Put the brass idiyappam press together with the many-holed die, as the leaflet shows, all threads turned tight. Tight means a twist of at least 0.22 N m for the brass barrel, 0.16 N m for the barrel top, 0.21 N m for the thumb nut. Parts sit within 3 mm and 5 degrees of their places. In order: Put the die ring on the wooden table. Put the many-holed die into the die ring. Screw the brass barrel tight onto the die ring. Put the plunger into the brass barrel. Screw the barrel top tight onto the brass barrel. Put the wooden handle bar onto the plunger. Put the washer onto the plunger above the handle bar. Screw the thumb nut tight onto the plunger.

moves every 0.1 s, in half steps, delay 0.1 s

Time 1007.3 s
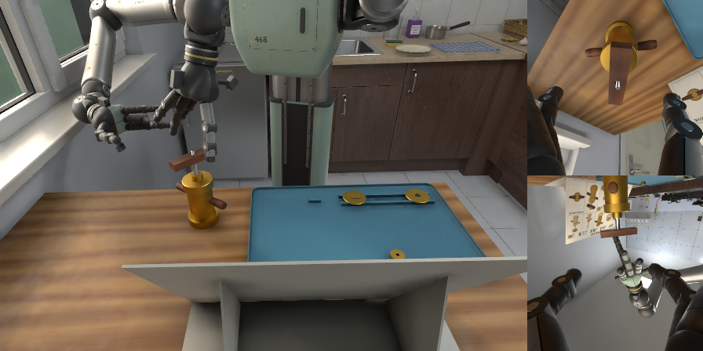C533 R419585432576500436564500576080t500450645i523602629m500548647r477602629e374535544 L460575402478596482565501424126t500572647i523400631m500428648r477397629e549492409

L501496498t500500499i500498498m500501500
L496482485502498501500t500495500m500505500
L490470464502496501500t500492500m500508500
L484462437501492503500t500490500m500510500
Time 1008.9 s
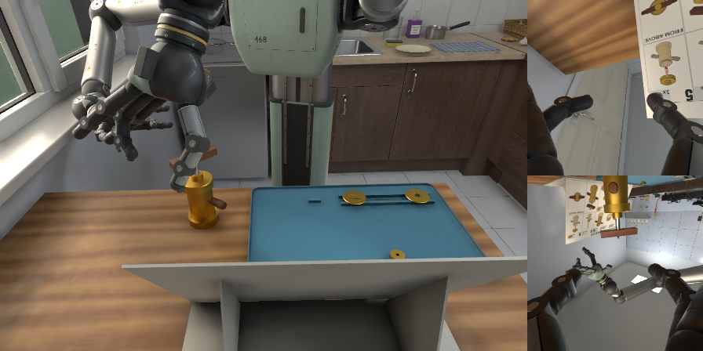C533 R419585432576500436564500576080t500450645i523602629m500548647r477602629e374535544 L463553342469586459588509452059t500547644i523400632m500469632r477397629e552493408

L605526508503480504500t500490487m500506499
L596538522508482502500t500491491
L591548528514480498500t500491494
L585556532520480494500t500493498
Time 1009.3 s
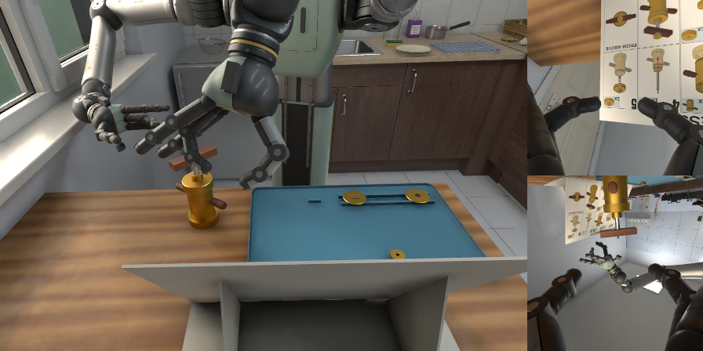C533 R419585432576500436564500576080t500450645i523602629m500548647r477602629e374535544 L486559341473585455593512467038t500533631i523400632m500477630r477397629e573494406

L577562535525482494500t500493500e533518496
L572572535528482491500i500496496
L566576534531482491500
L559584530531482491500t500498500
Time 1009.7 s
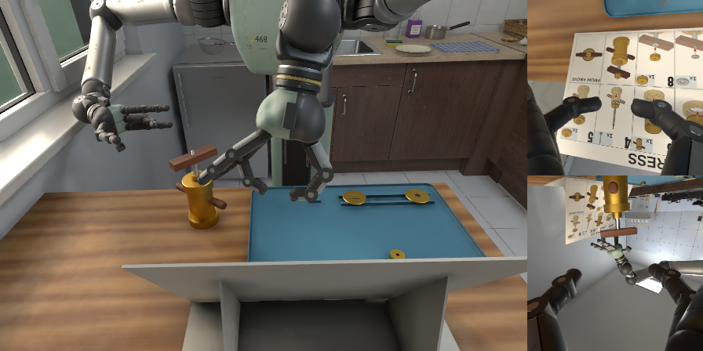C533 R419585432576500436564500576080t500450645i523602629m500548647r477602629e374535544 L503573349483593467598512483030t500526629i523400632m500478630r477397629e582499405

L551590529530484488500i500497498e485524490
L542596524528484487500e469522490
L531594519525484490500i500497497e467538486
L525602517521486492500i500499499e468554484
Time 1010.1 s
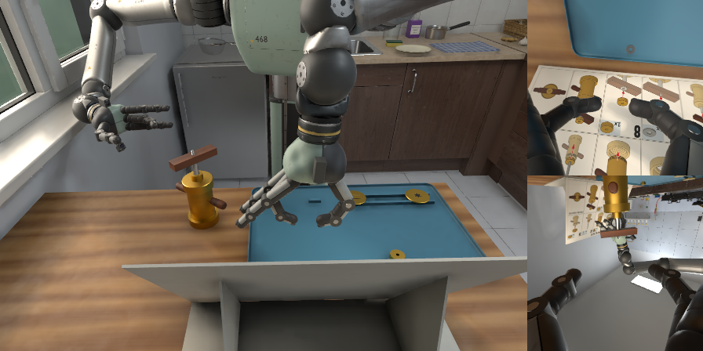C533 R419585432576500436564500576080t500450645i523602629m500548647r477602629e374535544 L513593355493599487600506498029t500524629i523399630m500478630r477397629e580505403

L517598510514488494500i500499499
L513578506509490495500
L506554505504494497500
L505526504501496498500
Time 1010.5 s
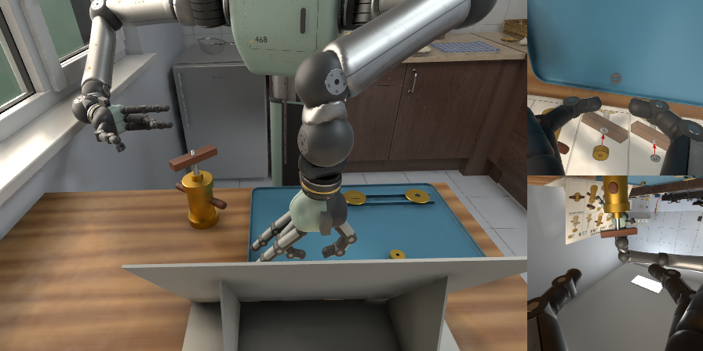C533 R419585432576500436564500576080t500450645i523602629m500548647r477602629e374535544 L517614357499600500600501508028t500524629i523397629m500478630r477397629e575516400

hold
L502498501
hold
hold
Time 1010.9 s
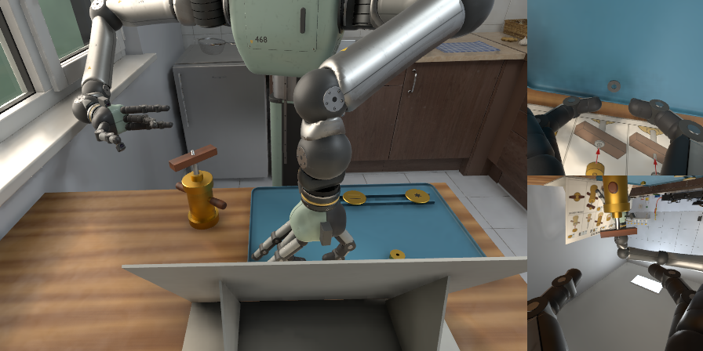C533 R419585432576500436564500576080t500450645i523602629m500548647r477602629e374535544 L517617358500600500599500510028t500524629i523397629m500478630r477397629e574518399

L500512504
L497524507
L498530508
L500530504
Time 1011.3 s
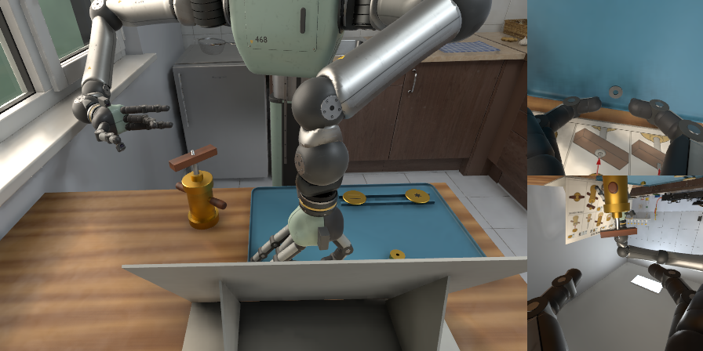C533 R419585432576500436564500576080t500450645i523602629m500548647r477602629e374535544 L516621358500600500599500510028t500524629i523397629m500478630r477397629e573520399

L502524501
L504514502
L504506502
Lm500500501
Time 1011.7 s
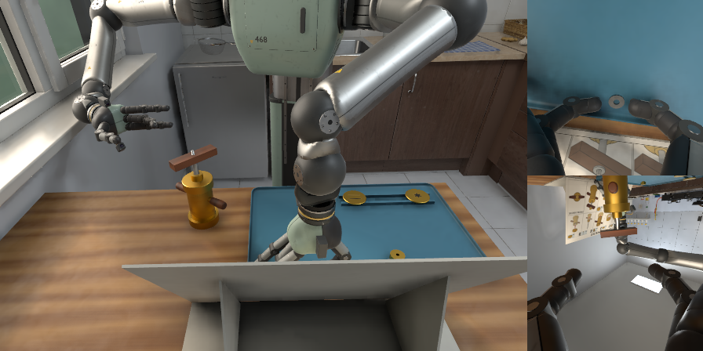C533 R419585432576500436564500576080t500450645i523602629m500548647r477602629e374535544 L516625359500600500599500510028t500523628i523397629m500478630r477397629e572523399

hold
Lt500500501
Lt500499501m500501501
Lt500496501m500504501
hold
Lt500496501m500504501
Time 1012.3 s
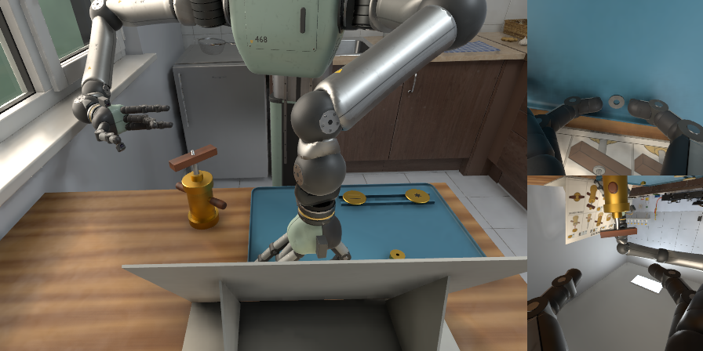C533 R419585432576500436564500576080t500450645i523602629m500548647r477602629e374535544 L516625359500600500599500510024t500522628i523397629m500480630r477397629e572523399

Lt500497501m500504501
Lm500504501
Lt500498501m500504501
Lt500497500m500505500
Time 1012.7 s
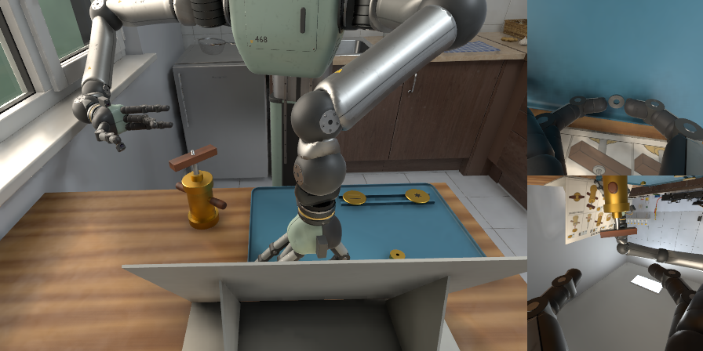C533 R419585432576500436564500576080t500450645i523602629m500548647r477602629e374535544 L516625358500600500599500510017t500519628i523397629m500484630r477397629e572523399

Lm500505500
Lt500497500m500505500
Lt500497501m500504501
Lt500500501i500501501m500501499r500501501
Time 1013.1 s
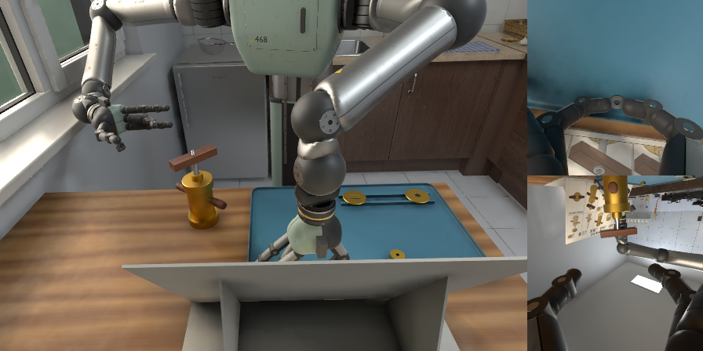C533 R419585432576500436564500576080t500450645i523602629m500548647r477602629e374535544 L516625358500600500599500510011t500517628i523397629m500489630r477397629e572523399

Lt500498499i500505504m500504498r500505504
Li500506505m500504497r500506505
Lt500497499i500506505m500506498r500506505
Li500506505r500506505
Li500506505r500506505
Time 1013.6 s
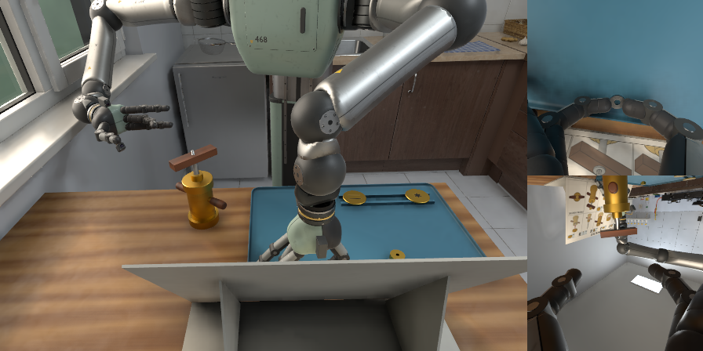C533 R419585432576500436564500576080t500450645i523602629m500548647r477602629e374535544 L516625358500600500599500510011t500517628i523401632m500489630r477402633e572523399

Li500506505m500505498r500507505
hold
L505504504i500506505r500506504
L505496503i500506505r500506504
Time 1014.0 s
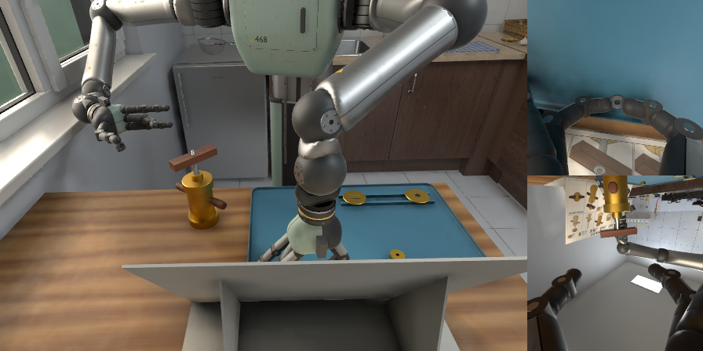C533 R419585432576500436564500576080t500450645i523602629m500548647r477602629e374535544 L516625358499600500599501510011t500517628i523402633m500489630r477407637e572523399

L505488503
L504482502
L497474501r500504502
L479456501e477472502
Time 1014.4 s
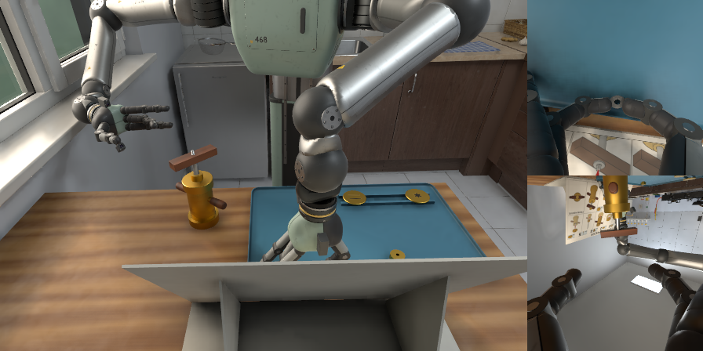C533 R419585432576500436564500576080t500450645i523602629m500548647r477602629e374535544 L517623358500600500599500510010t500517629i523407637m500489630r477412640e573522399

L460442501
L441434503i500501501r500503502
L426432507
L421432511
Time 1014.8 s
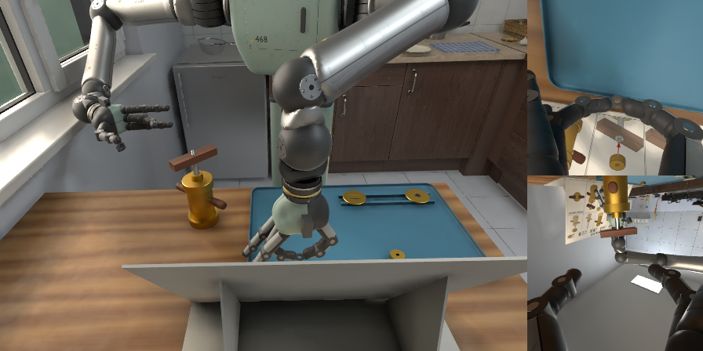C533 R419585432576500436564500576080t500450645i523602629m500548647r477602629e374535544 L508612359500600500599500510010t500517629i523408638m500489630r477415642e566516400

L422434520e422458520
L424436528r500500499e426456524
L427436536500502500500e433458528
L430440544e437462530
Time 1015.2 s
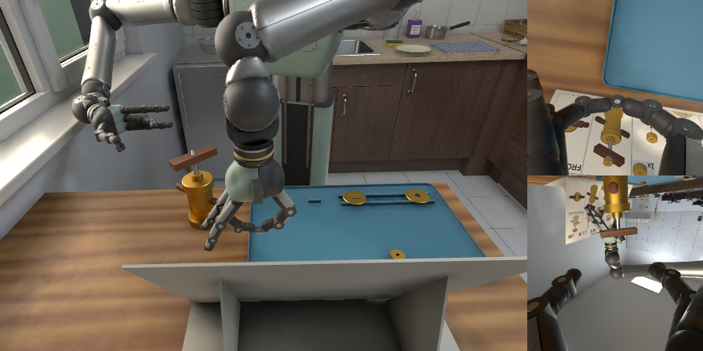C533 R419585432576500436564500576080t500450645i523602629m500548647r477602629e374535544 L490597362500600500599500510010t500517629i523410639m500489630r477417643e551507404

L432440549r500501500e442462532
L437442558e445458536
L442444565e454460536
L448446572e463460535
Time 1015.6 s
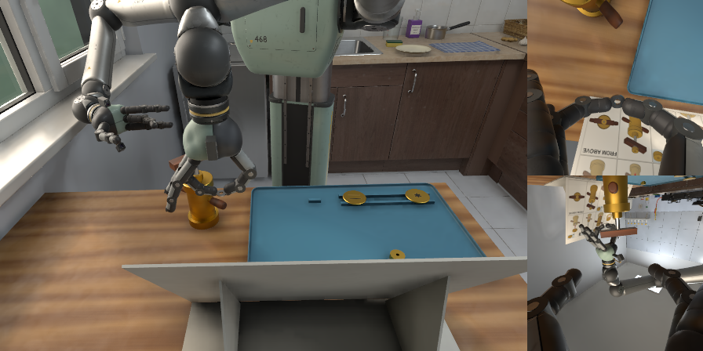C533 R419585432576500436564500576080t500450645i523602629m500548647r477602629e374535544 L474584373500600500600500510010t500517629i523410639m500489630r477418643e539497410

L453452579e468462534
L458460587e476466531
L467472588502500501500e482468529
L480494570e487482518
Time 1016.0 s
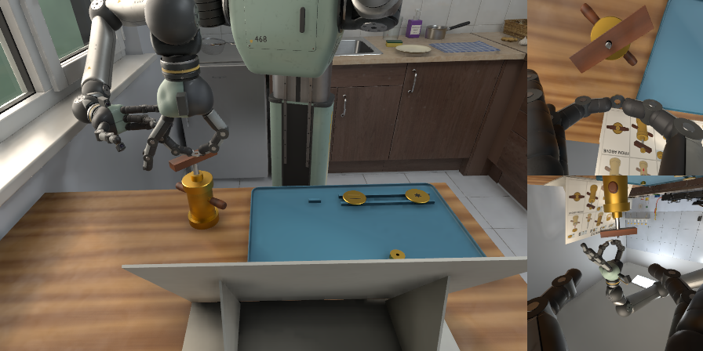C533 R419585432576500436564500576080t500450645i523602629m500548647r477602629e374535544 L463574390500600499600500510010t500517629i523410639m500489630r477418643e533488417

L493510548
L499512524
hold
hold
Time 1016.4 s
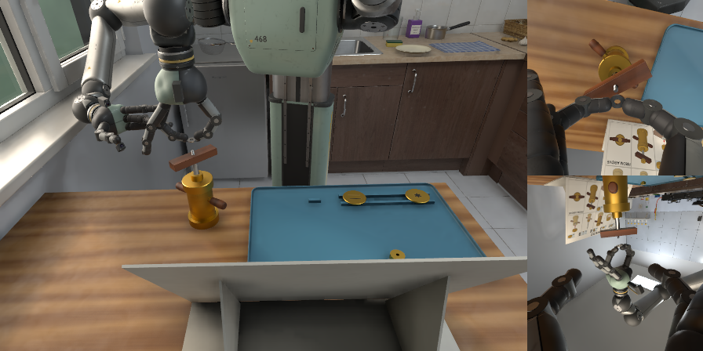C533 R419585432576500436564500576080t500450645i523602629m500548647r477602629e374535544 L460575401500600500600500510010t500517629i523410639m500489630r477418643e532486419

hold
hold
L502506501
L502514501499500497500
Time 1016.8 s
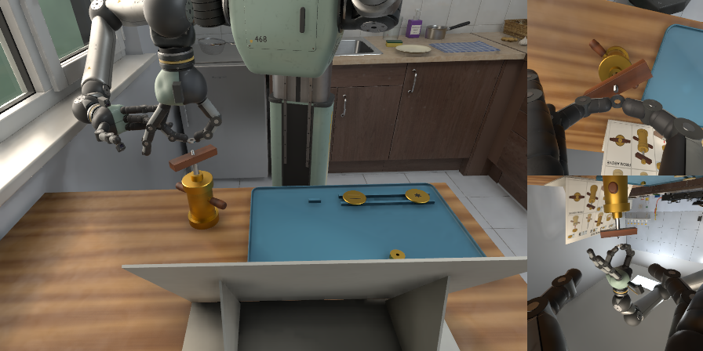C533 R419585432576500436564500576080t500450645i523602629m500548647r477602629e374535544 L459575401500600500600500510010t500517629i523410639m500489630r477418643e533486419

L501516503
L501514503
L501512503
L504512502500500500500
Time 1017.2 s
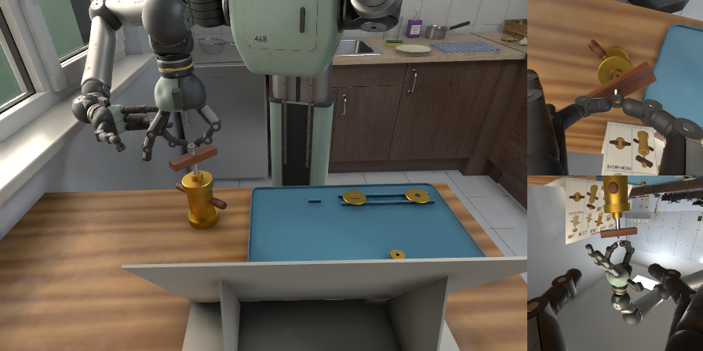C533 R419585432576500436564500576080t500450645i523602629m500548647r477602629e374535544 L459578401501600500600499510010t500517629i523410639m500489630r477418643e531488419

L504510502
L504510502
L504510502
L504510502
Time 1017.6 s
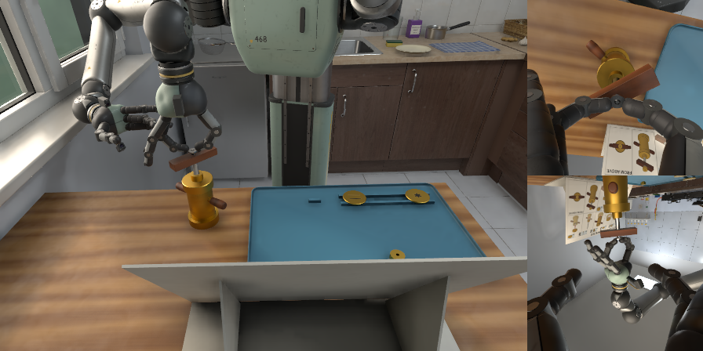C533 R419585432576500436564500576080t500450645i523602629m500548647r477602629e374535544 L459581401501600500600499510010t500517629i523410639m500489630r477418643e530490418

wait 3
Lm500504498
Lt500499500m500501500
Lt500501500m500499500
hold
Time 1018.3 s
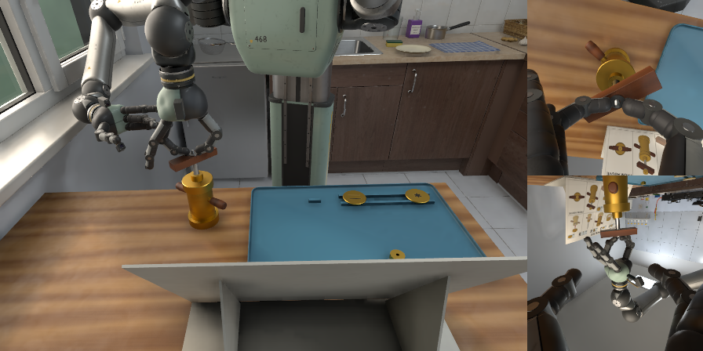C533 R419585432576500436564500576080t500450645i523602629m500548647r477602629e374535544 L459583401501600500600499510010t500517629i523410639m500489631r477418643e530491418

Lt500502500m500498500
Lt500503500i500498498m500496500r500496498
Lt500505500i500496497m500494500r500493496
Li500492494m500493500r500489494
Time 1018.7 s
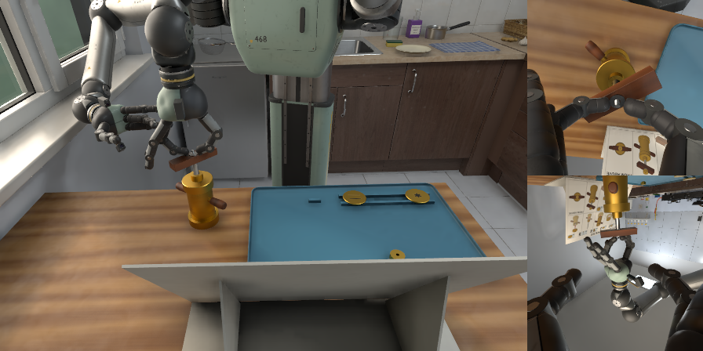C533 R419585432576500436564500576080t500450645i523602629m500548647r477602629e374535544 L459583401501600500600499510015t500519629i523410639m500486631r477417642e530491418

Lt500502500i500491493r500489493
Li500494496r500490493
Li500496497r500491493
Li500496497r500493495
